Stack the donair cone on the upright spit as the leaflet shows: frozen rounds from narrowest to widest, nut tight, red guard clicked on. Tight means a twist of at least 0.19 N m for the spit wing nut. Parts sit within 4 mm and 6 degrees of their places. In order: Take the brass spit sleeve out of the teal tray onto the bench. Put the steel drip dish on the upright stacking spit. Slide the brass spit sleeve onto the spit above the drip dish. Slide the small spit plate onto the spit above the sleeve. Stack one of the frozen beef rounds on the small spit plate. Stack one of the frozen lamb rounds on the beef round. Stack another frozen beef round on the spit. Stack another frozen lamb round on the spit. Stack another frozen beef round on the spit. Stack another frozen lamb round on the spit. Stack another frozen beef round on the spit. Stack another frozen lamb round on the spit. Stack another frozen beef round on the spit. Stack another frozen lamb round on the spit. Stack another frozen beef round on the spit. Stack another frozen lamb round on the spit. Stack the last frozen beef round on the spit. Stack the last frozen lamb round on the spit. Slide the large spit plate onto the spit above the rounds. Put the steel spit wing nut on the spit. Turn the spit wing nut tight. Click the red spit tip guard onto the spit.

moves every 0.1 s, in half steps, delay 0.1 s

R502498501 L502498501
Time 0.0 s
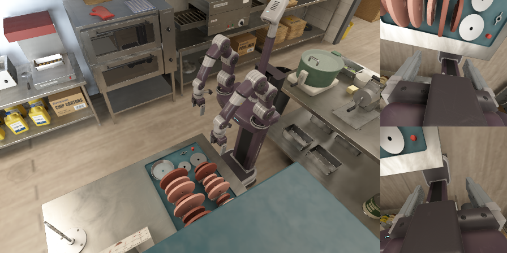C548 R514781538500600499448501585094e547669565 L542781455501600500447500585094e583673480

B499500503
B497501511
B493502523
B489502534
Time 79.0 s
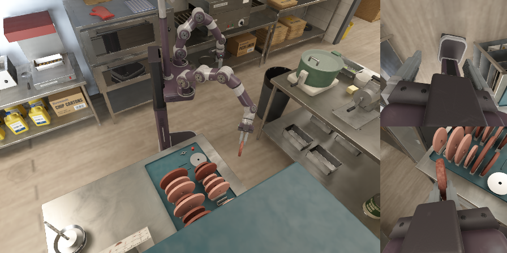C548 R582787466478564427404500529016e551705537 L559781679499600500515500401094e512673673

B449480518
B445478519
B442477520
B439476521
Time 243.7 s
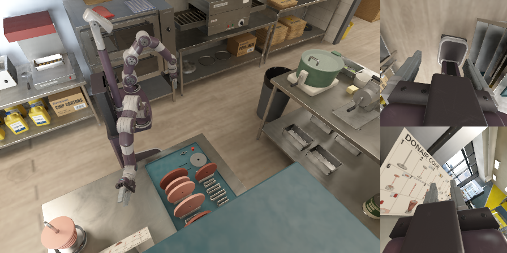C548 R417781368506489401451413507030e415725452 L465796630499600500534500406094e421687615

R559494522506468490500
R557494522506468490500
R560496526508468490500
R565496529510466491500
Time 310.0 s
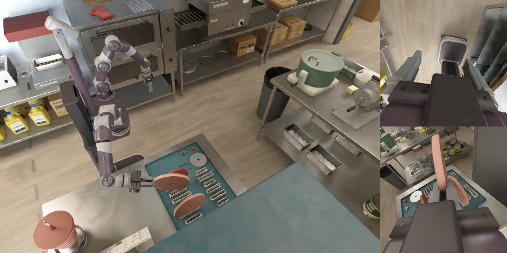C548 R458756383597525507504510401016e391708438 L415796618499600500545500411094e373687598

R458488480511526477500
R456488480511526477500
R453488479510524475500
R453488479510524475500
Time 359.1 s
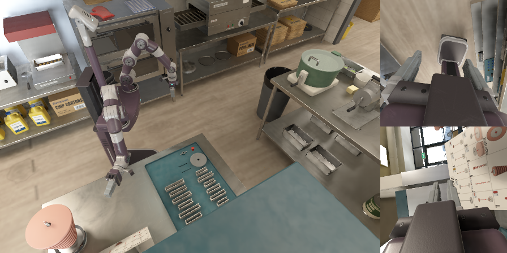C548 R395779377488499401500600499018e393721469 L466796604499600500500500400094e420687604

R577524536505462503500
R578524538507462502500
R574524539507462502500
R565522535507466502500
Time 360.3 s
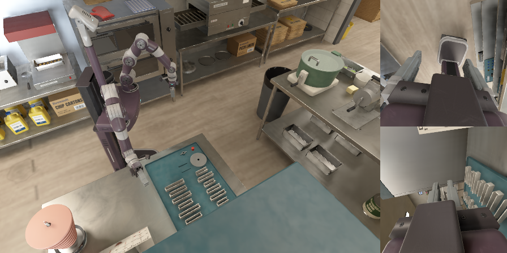C548 R443794403561519423485598512018e397721472 L466796604499600500500500400094e420687604

R562528554513464511500
R560526555511464512500
R558526555512464513500
R558526555512464513500
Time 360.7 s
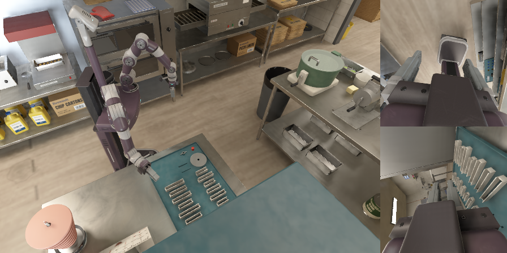C548 R456800414576530443473595514018e400720472 L466796604499600500500500400094e420687604

R554526556510466514500
R552524557510466516500
R550524557510466516500
R548524558508466516500
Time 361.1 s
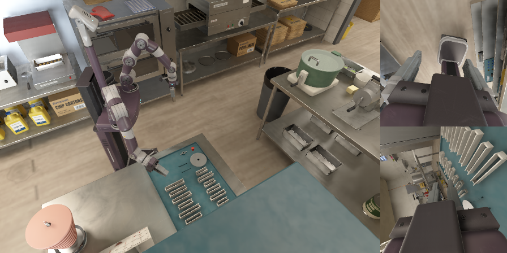C548 R468806425583543465459590513018e405720471 L466796604499600500500500400094e420687604

R546524556506466517500
R544524557507466519500
R542524557505466519500
R540524558504466517500
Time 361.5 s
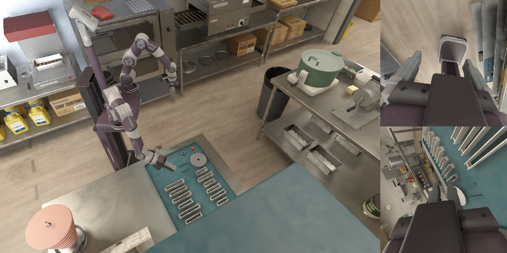C548 R478811436583554485447584506018e409719470 L466796604499600500500500400094e420687604

R537524556503466518500
R535524555501466518500
R535522555501466518500
R533522556499468519500
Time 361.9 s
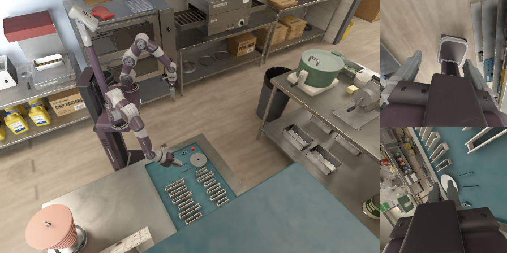C548 R488817449575566509435575490018e420720470 L466796604499600500500500400094e420687604

R531522556499468519500
R531520556497468519500
R528520553496468517500
R528524553496468516500
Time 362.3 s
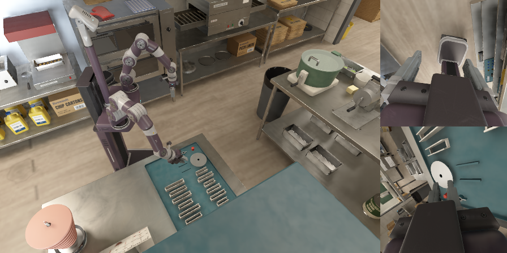C548 R495822461560576523429565472018e430721472 L466796604499600500500500400094e420687604

R529530548496470516500
R524538535496482509500
R516544521499492504500
R506530509500498500500
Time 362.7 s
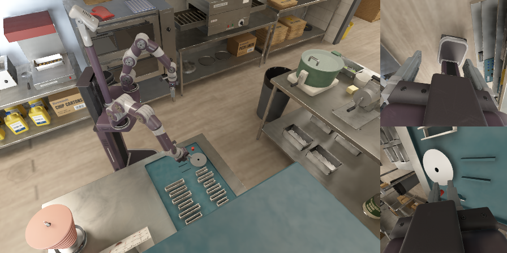C548 R501831469550581530429558460018e438728473 L466796604499600500500500400094e420687604

R500508502
hold
hold
R499498502
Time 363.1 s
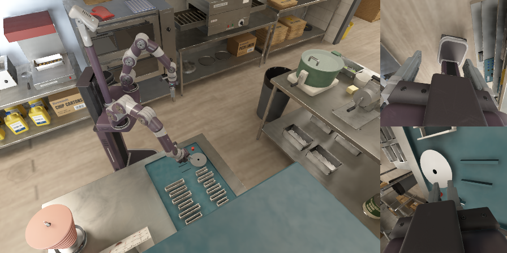C548 R501832469550581530430559460018e439729473 L466796604499600500500500400094e420687604

hold
R499500502
R498500500
hold
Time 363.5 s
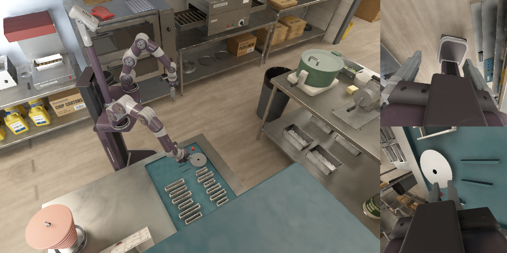C548 R501832469550581530430559460018e439730473 L466796604499600500500500400094e420687604

hold
hold
R503516497498500500500
R507534494497502503500
R509536496
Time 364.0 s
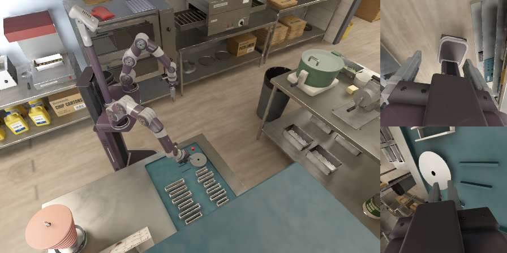C548 R502836468549582529429557459018e440733473 L466796604499600500500500400094e420687604

R509532502
R508528506
R508522508
R511512510
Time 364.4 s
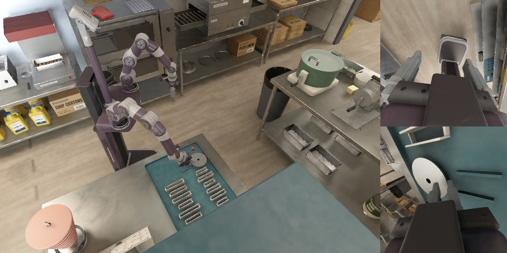C548 R505843469549582529428557459018e443739473 L466796604499600500500500400094e420687604

R515504511500500498500
R515498509501500496500
R510494508504500493500
R503488505510500483500
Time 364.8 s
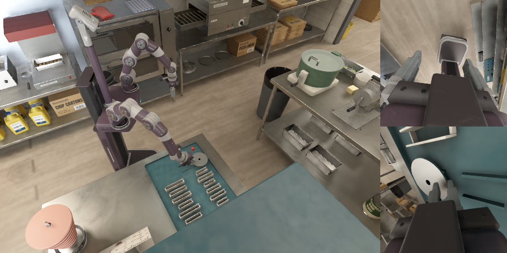C548 R508844471551581530430559460019e444741473 L466796604499600500500500400094e420687604

R503480505514500474500e475520490 Le502500501
R503476505515500471500
R505474505517500471500
R508474506517502471500
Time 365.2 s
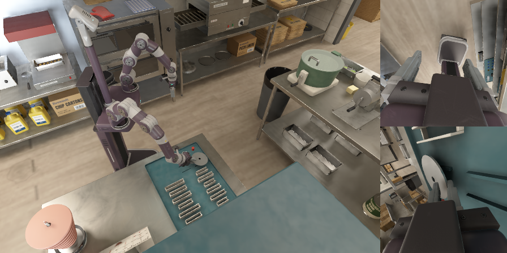C548 R509840471564567537442574466019e440744472 L466796604499600500500500400094e420686604

R512474507516502473500
R515480509512500481500
R513490511505500488500
R506496509502500493500
